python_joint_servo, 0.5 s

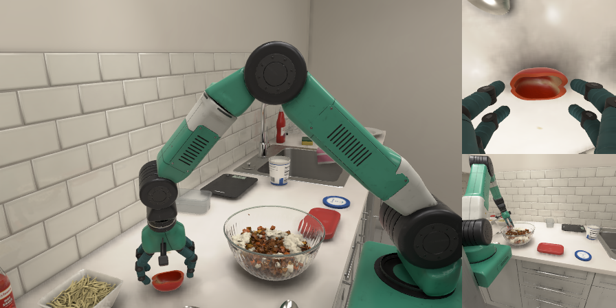R joints -22 39 101 -25 38 3, 561 130 44, 17 -22 -96, 78 63 0, 81, tips 18 -50 147, 18 47 147, -18 47 147, -18 -48 147. Torso joints 832. Camera 113 645 518, 45 -85 -28, -89 -46 -2
arm.servo_j([-0.382, 0.674, 1.769, -0.440, 0.668, 0.045])
arm.gripper.move(0.081)
arm.move_thumb(0.018, -0.050, 0.147)
arm.move_index(0.018, 0.047, 0.147)
arm.move_middle(-0.018, 0.047, 0.147)
arm.move_ring(-0.018, -0.048, 0.147)
torso.move(0.832)

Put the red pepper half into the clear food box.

arm.servo_j([-0.379, 0.700, 1.777, -0.461, 0.634, 0.067])
arm.gripper.move(0.086)
arm.move_thumb(0.018, -0.051, 0.147)
arm.move_index(0.018, 0.051, 0.147)
arm.move_middle(-0.018, 0.051, 0.147)
arm.move_ring(-0.018, -0.051, 0.147)
